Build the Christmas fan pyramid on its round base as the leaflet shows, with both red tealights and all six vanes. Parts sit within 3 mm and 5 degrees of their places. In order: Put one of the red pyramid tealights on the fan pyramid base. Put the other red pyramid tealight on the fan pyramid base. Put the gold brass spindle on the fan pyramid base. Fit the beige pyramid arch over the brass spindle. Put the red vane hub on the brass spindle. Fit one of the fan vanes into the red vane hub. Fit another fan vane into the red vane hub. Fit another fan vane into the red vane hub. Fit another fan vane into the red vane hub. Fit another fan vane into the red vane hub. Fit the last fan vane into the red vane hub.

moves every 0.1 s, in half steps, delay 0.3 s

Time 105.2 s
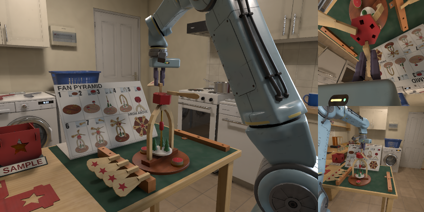C512 R500520439500600500406500465011e528461363

hold
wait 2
R498508500
R496516499
R494518499
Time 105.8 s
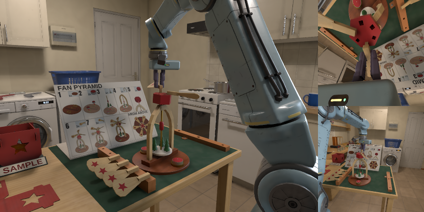C512 R500521439500600500406500465011e528461363

R494516499
R494510499
hold
hold
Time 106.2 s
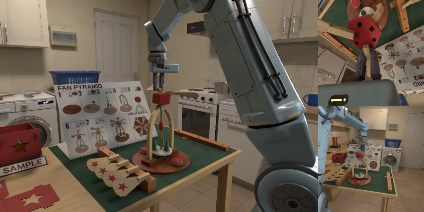C512 R499524438500600500406500465011e527461363

hold
R500500500500500500510
R500500500500500500509
hold
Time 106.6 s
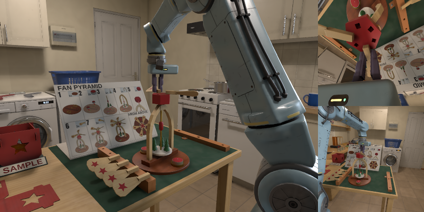C512 R498525438500600500406500465011e527461363

hold
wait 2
R496488497
R495478497
R495476497502492498500
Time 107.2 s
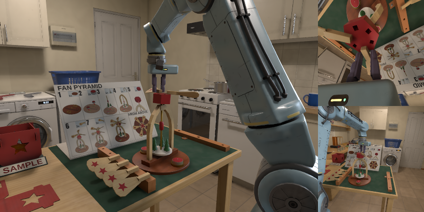C512 R498525438500600500406500465020e527461363

R493482496504478499500
R479486484511458504500
R464492468518438510500
R449512449523424507500
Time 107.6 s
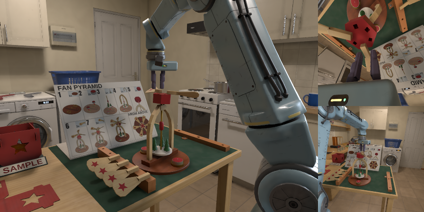C512 R497521438501600501408501461020e528461362

R440538435528414502500
R441562427527412489500
R450578425523412476500
R457594430516416462500
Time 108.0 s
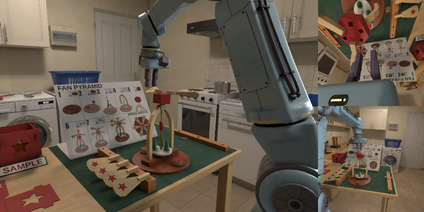C512 R490521431494599511432504427020e533457356

R467604432509418453500e437518487
R478610438503424445500
R486610446497430442500
R494602460493440445500
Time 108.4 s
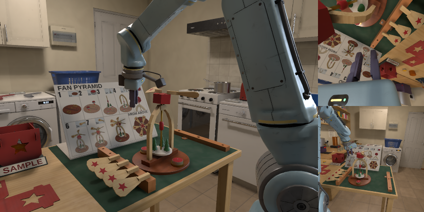C512 R478540414501597524502524403020e528458349

R496586471491452455500
R500562482493468472500
R500542492495480485500
R500520498497490493500
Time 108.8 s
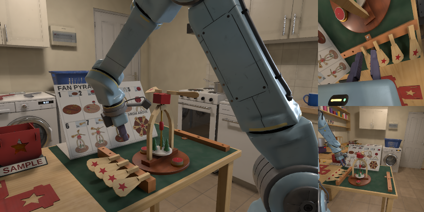C512 R475561404524593528551512415020e514464349

hold
hold
hold
R500500500
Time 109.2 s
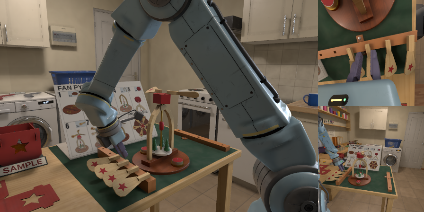C512 R475571402533590529567499426020e505469351

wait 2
R500510500
R500518502
R497526504
R497528504
R498526502
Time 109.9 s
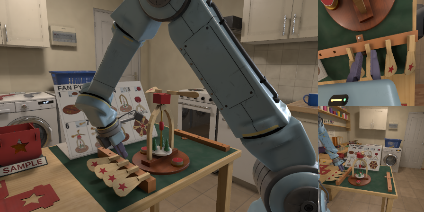C512 R475571402533590529566500425020e505469351

R498520502
R498512502
hold
hold
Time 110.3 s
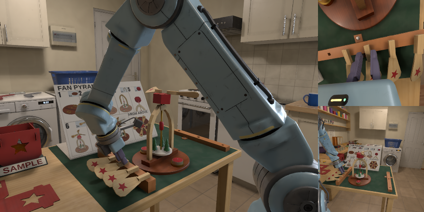C512 R474577402533590529566500425020e502472352

R500500500500500500487
hold
hold
hold
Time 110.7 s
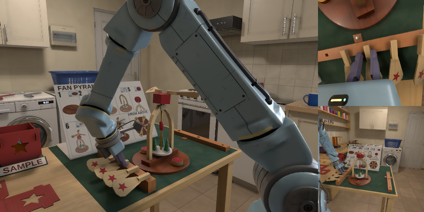C512 R474578403533590529566500425019e501473352

hold
hold
hold
hold
